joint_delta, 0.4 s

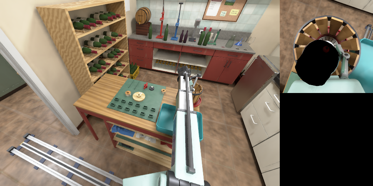R joints 23 93 128 128 -32 -84 74, 696 -403 173, -6 -54 -84, -99 11 -1, 59. Torso joints 623. Base. Camera 37 157 828, 72 -11 -69, -15 -99 0

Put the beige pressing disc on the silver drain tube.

R500514501501501488493499 B500500500
